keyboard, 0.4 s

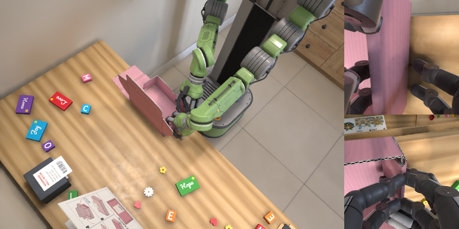R 188 1049 544, -14 87 -47, 69 -26 -68, 0, tips 18 -1 144, 18 7 148, -18 3 146, -18 -7 146. L 154 1116 499, -25 93 27, 63 37 -68, 31, tips 18 20 146, 18 -27 146, -18 -28 147, -18 20 146. Base. Camera 1140, 11 89 45, 99 -13 0

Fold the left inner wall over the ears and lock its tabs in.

R> a1 f3 w1 L> x6 thumb 0 0 1 index 0 4 0 middle 0 2 0
